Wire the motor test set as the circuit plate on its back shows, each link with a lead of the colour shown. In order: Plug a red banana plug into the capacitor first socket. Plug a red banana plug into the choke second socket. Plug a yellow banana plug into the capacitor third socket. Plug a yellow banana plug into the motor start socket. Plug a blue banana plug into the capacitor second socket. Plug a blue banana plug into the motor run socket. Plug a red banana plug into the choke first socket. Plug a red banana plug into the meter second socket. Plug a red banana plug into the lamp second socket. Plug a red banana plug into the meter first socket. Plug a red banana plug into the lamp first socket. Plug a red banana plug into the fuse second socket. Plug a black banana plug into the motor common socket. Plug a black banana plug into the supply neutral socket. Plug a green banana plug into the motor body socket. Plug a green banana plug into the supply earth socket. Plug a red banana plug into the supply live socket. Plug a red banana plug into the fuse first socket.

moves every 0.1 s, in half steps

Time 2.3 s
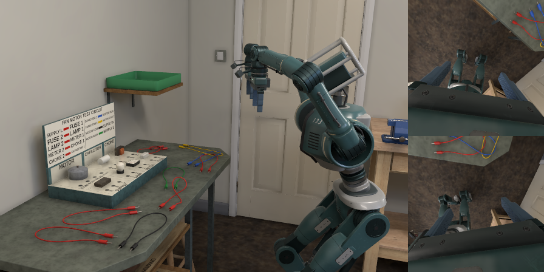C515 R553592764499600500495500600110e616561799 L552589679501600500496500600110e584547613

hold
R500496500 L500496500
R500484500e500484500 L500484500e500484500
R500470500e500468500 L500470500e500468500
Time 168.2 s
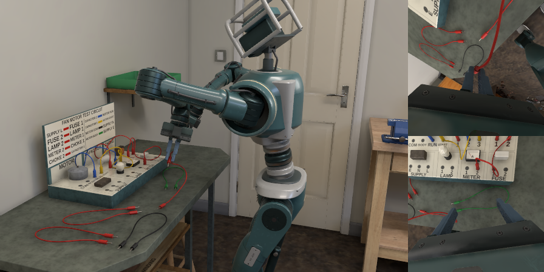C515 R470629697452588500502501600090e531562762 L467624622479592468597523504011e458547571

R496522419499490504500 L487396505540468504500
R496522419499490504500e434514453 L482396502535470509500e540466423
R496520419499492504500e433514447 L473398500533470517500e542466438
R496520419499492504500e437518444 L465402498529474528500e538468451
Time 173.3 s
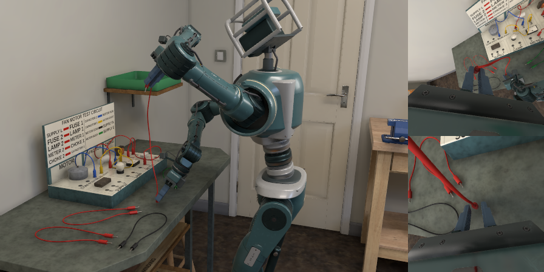C515 R456666627443581490511520597020e496599704 L449557620434575501563554556011e479528546

hold
hold
hold
L500498500502500500500
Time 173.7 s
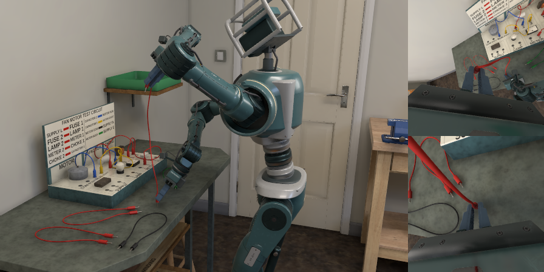C515 R456666627443581490511520597011e496599704 L449557620434575501563554556011e479528546

R499492504 L496494491
R501478512e494482511 L489488478504498499500
R500460527502502500500e493472524 L476484456510494498500
R500446539504502499500e493462534 L466486438514492499500
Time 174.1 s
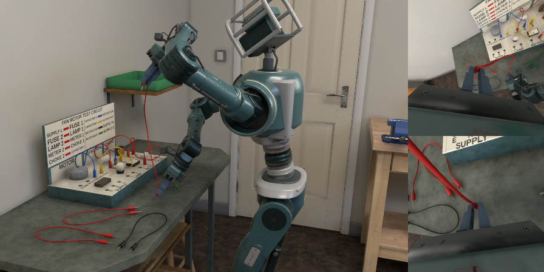C515 R456660631443581491512519597011e495595707 L445555614435576503562550560011e480530541

R499438549506502501500e496456546 L456500424518492498500
R500436557506502501500e499454549 L454518422520490498500
R500438564506502499500e504454554 L456540430521490495500
R499438568506502499500e508452556 L458558440523488495500
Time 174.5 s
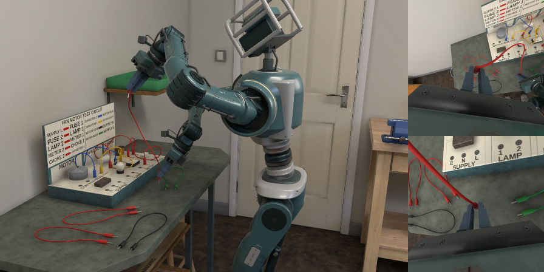C515 R456646643443582495513515598011e495586718 L436560599437577510559539571011e486544527

R499442568508502498500e512456555 L463574455523488495500
R501444569508504498500e516458554 L468588466523488495500
R499446572508504498500e521458557 L473596479523490495500
R499448572506502501500e524452554 L477598491521490493500
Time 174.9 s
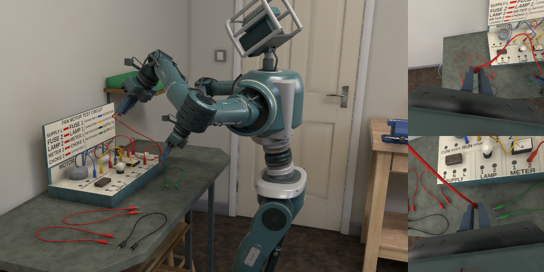C515 R456635658443582500515510598011e499577729 L430578592439577518553523581011e493558518

R498450574506502501500 L482602502519490494500
R498452576508502498500 L486604511519490494500
R499456578508502498500 L490604519517492494500
R499460578508502500500 L493600522516492497500
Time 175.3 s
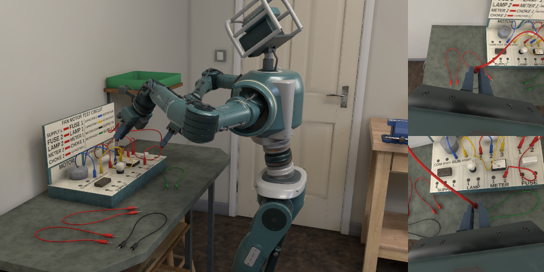C515 R456625674443582505516505599011e506568741 L427600595441577524548510587011e495564516

R498464576508504500500 L495598524516492497500
R499466570506504499500 L497590521515494495500
R499476551504502499500e531480528 L495566515511496495500
R501486531504500499500e518486515 L498540509
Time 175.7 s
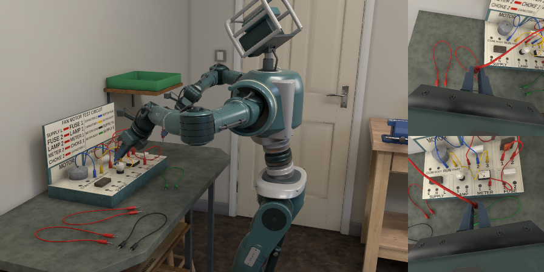C515 R456619687444582510518501598011e515564750 L426617599442576528545501589011e493567517

R501494514e507490505 L499520504502498500500
hold
hold
hold
hold
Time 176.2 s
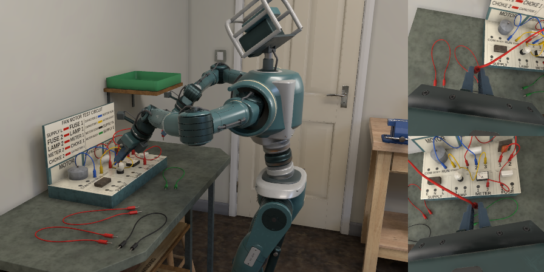C515 R456618688444582510517500598011e516562751 L426618599442576528544500590011e493567518

hold
R484500503500504500500 L497498513e486486511
R467498509500506500500 L493498532e466482522
R438496518500512500500 L483498563e438476544
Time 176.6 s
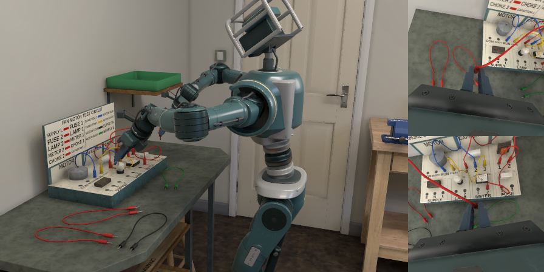C515 R451618689444582512521500598011e515562750 L425618603442576528544500590011e490565520

R415496523500516502500 L479500591
R403498525500518502500 L476498606500502500500
R406504527500518502500e468502464 L476498612
R425522523500516502500 L476498612
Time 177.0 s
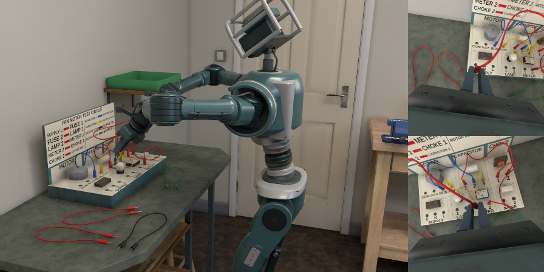C515 R432618694446582519533500594011e508563744 L420618626442577529545500589011e472560536

R450542515500514502500 L476498612
R479566507500510502500 L480504605
R498580500 L484512596
R508584498500504500500 L490524576e469506574
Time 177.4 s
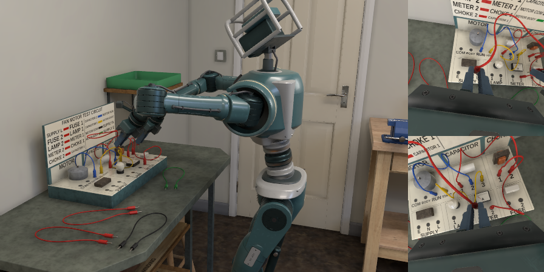C515 R428633696447582523539500592011e505570740 L416620647442577528545500590011e460559557

R511580495 L497536560e477512562
R509566496 L505548540e485522542
R506552499 L511554522e490528529
R502532500 L510544510
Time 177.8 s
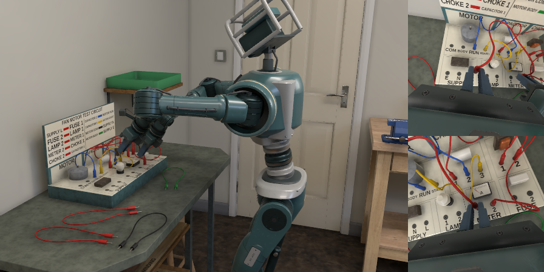C515 R429646695447582523540500592011e504578738 L417630654442576529545500589011e456563567

R500518500 L509530502
R500506500 L504514499
hold
L500500500
hold
R500502500
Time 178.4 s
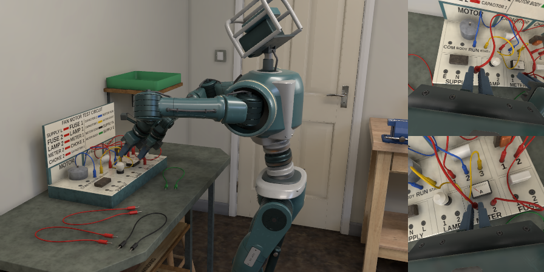C515 R429647695447582523540500592011e504579738 L418632654442576529545500589011e456565568

R500508500
R500514500
R500518500e497504495
R498518500
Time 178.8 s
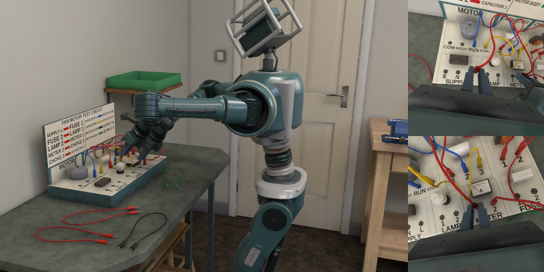C515 R429650695447582523540500592011e504580737 L418632655442576529545500589011e456565568

R498514502
R500510500
R500506500
R500506498
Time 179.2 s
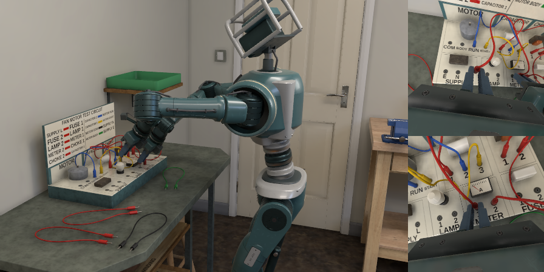C515 R429652695447582523540500592011e504581737 L418632655442576529545500589011e456565568

R500506500
R500506502
R500506502
R500506500
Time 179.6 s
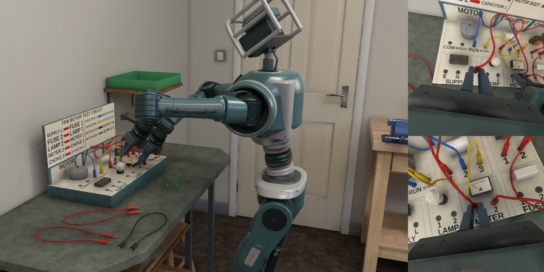C515 R429653695447582523540500592011e504582737 L418632655442576529545500589011e456565568

hold
hold
hold
R500510500
R500516500
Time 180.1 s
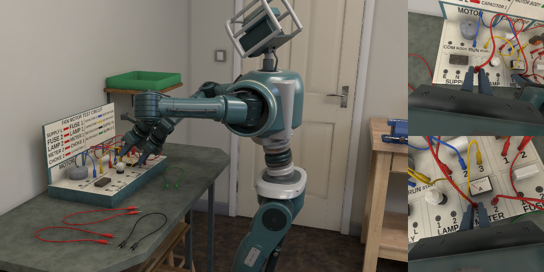C515 R429654695447582523540500592011e504583736 L418632654442576529545500589011e456565568

R500520500
R500522500
R500526500
R500528502
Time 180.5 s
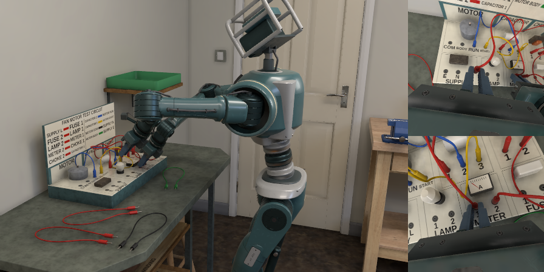C515 R429656695447581524540500592011e504585736 L418632654442576529545500589011e456565568

R500524502500500498500
hold
hold
R500516502
R500506502
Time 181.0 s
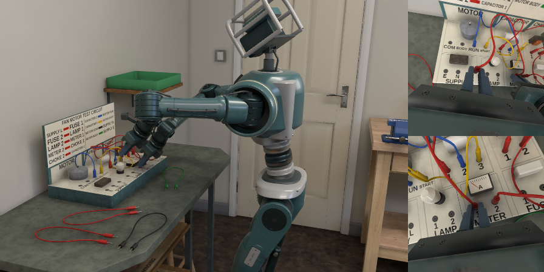C515 R429656695446581524540500591011e504585736 L418632654442576529545500589011e456565568

R500500502
R500496500
hold
hold
